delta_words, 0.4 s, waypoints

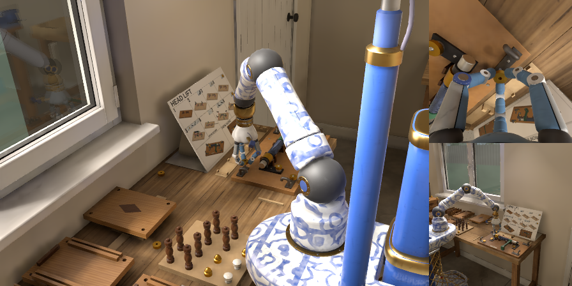R 72 835 1406, 0 100 1, -95 -1 30, 19, tips 0 -18 146, 15 8 146, -16 8 146. Base. Camera 893, -2 47 88, 100 5 0

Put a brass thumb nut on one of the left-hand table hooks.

R down 10 near 2 cw 1 close 15t500510495i486493492m516491492 B500500500
